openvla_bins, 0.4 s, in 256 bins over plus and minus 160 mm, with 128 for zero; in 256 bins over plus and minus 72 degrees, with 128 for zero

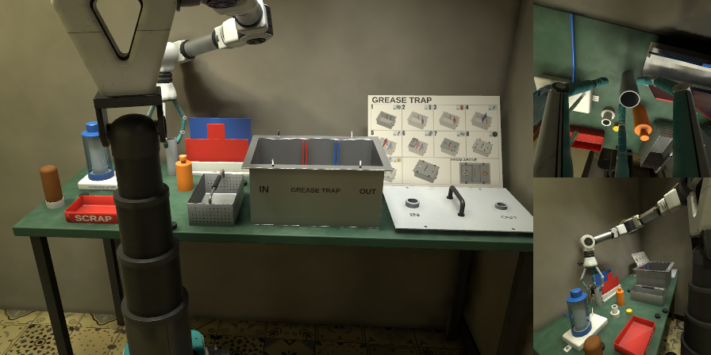R -341 -122 1579, -1 95 33, 92 14 -37, 61, tips 0 -37 200, 32 19 199, -32 18 199. Base. Camera 610, -1 -92 -39

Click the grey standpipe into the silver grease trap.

133 129 126 131 128 127 77 128 132 127 123 125 127 133 125 127 128 128 128
